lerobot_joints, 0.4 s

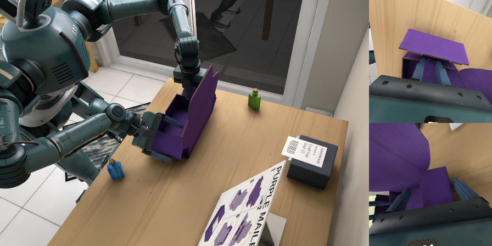R joints 98 45 -112 121 -145 52 -67, 521 -103 69, 72 28 -64, -2 -91 -42, 104. L joints 95 28 -94 87 -86 87 -31, 506 110 68, 1 -1 -100, 100 0 1, 27. Torso joints 247. Base. Camera 854 -636 852, -31 59 -74, 92 38 -9
{"right_j1.pos": 98.4, "right_j2.pos": 44.6, "right_j3.pos": -111.8, "right_j4.pos": 120.8, "right_j5.pos": -144.9, "right_j6.pos": 52.2, "right_j7.pos": -67.1, "right_grip.pos": 94, "left_j1.pos": 94.5, "left_j2.pos": 28.2, "left_j3.pos": -94.1, "left_j4.pos": 87.0, "left_j5.pos": -85.8, "left_j6.pos": 87.4, "left_j7.pos": -31.2, "left_grip.pos": 25, "t1.pos": 247.1, "forward.pos": 0.0, "left.pos": 0.0, "turn_left.pos": 0.0}

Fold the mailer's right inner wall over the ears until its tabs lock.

{"right_j1.pos": 99.5, "right_j2.pos": 41.6, "right_j3.pos": -110.8, "right_j4.pos": 119.7, "right_j5.pos": -142.1, "right_j6.pos": 54.0, "right_j7.pos": -67.3, "right_grip.pos": 83, "left_j1.pos": 93.7, "left_j2.pos": 28.3, "left_j3.pos": -94.7, "left_j4.pos": 86.9, "left_j5.pos": -86.5, "left_j6.pos": 86.6, "left_j7.pos": -31.3, "left_grip.pos": 25, "t1.pos": 246.5, "forward.pos": 0.0, "left.pos": 0.0, "turn_left.pos": 0.0}
